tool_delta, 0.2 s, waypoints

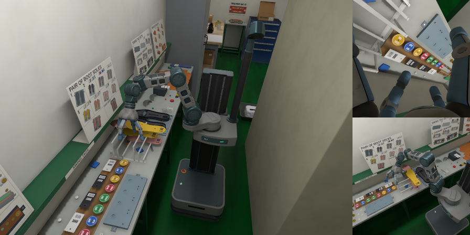R -244 804 972, -11 86 -50, -23 -51 -83, 160, tips 0 -123 138, 100 0 154, 0 72 158, -14 0 158. Base. Camera 1855, 3 56 83, 100 -5 0

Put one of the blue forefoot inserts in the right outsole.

R495506501488504489500t500497498i500500500m500500500r500500500 B500500500
